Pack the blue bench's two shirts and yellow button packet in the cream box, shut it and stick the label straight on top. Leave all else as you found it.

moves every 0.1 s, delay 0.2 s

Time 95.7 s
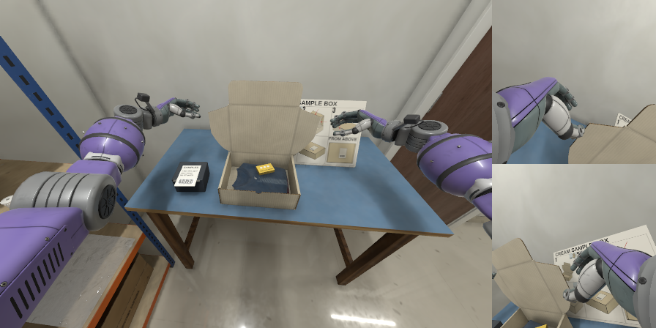C541 R578568381415543530521475595042t515518625i521575626m504575625r487576622e604557271 L451563400589535529525514404042t515482624i521425626m504424625r488424622e427554290 E494541

R496489510496515508500
R496491508497512506500
R497494505498507504500e504488499
Re502493500
hold
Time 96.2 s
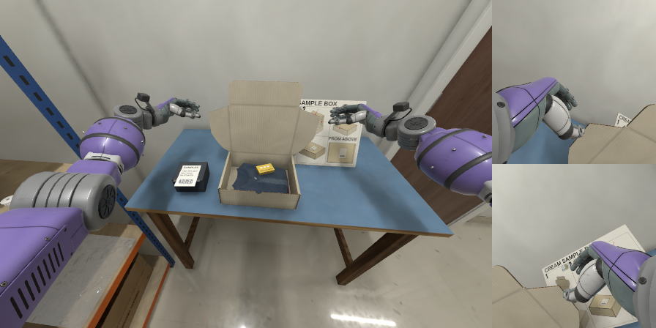C541 R576563386419535546544485588042t515518625i521575626m504575625r487576622e608552268 L451564400589535529525514404042t515482624i521425626m504424625r488424622e427554290 E494541

hold
hold
Re498506500
Re496512500
Re495515500
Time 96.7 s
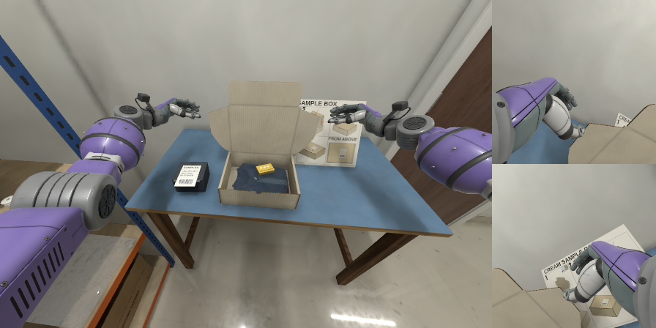C541 R576563386419535547544485588042t515518625i521575626m504575625r487576622e608552268 L451564400589535529525514404042t515482624i521425626m504424625r488424622e427554290 E494541

Re493517500
Re492518501
Re490519501
Re488520502
Re486520503
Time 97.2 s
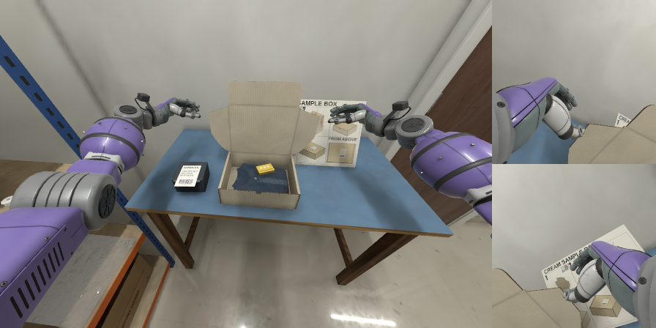C541 R576563386419535546544486588042t515518625i521575626m504575625r487576622e604561268 L451564400589535529525514404042t515482624i521425626m504424625r488424622e427554290 E494541

Re484521504
Re482520505
Re481518506
hold
hold
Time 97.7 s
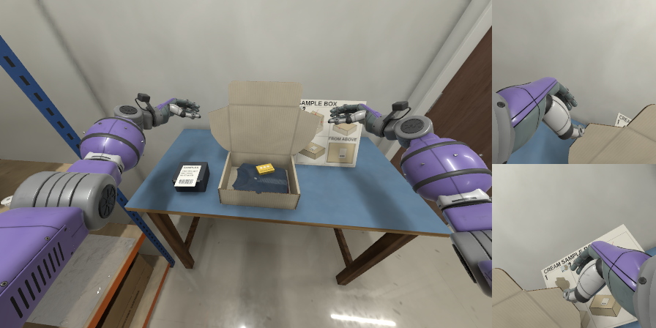C541 R576563386418534547544486588042t515518625i521575626m504575625r487576622e596571271 L451564400589535529525514404042t515482624i521425626m504424625r488424622e427554290 E494541

hold
R491503501 L510504499
R482508503 L519507499
R478511504 L523510499
R479509504 L522509499
